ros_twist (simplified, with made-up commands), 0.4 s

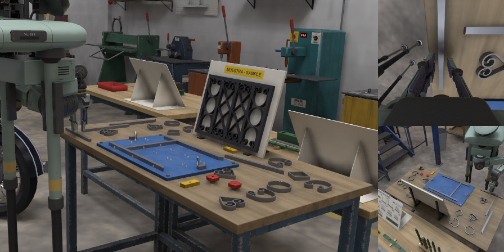R 466 186 878, 0 0 -100, 97 -25 0, 28. Base. Camera -837 -1444 1359, 77 60 -22, 62 -78 4

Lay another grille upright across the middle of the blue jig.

twist: {linear: {x: 0.000, y: 0.001, z: -0.037}, angular: {x: 0.00, y: 0.00, z: 0.00}}
gripper: {position: 0.028}
cmd_vel: {linear: {x: 0.000, y: 0.000}, angular: {z: 0.000}}
